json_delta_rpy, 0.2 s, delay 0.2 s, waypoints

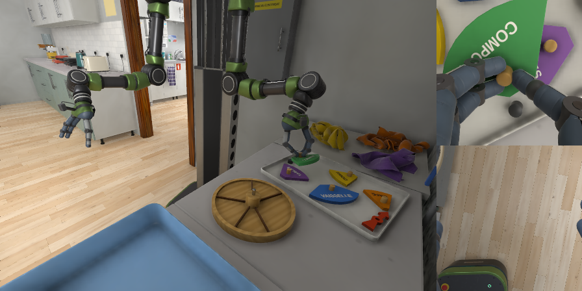R 571 -261 64, 45 -2 -89, 6 -100 5, 126, tips 0 -75 146, 12 74 147, -12 74 147. L 243 542 82, 18 34 -92, 44 -87 -23, 4, tips 0 10 144, 12 -12 146, -12 -11 146. Base. Camera 949 590 417, -79 -42 -44, -49 87 3

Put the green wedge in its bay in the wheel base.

{"right": {"position": {"x": 0.0, "y": 0.2, "z": 0.4}}, "left": {"position": {"x": 24.7, "y": -19.1, "z": 6.3}, "rotation": {"roll": 8.5, "pitch": 4.3, "yaw": -19.0}, "grip": 0.00, "thumb": {"thumb_x": 0.0, "thumb_y": -4.6, "thumb_z": -1.9}, "index": {"index_x": 0.0, "index_y": 3.9, "index_z": -1.5}, "middle": {"middle_x": 0.0, "middle_y": 3.8, "middle_z": -1.4}}}
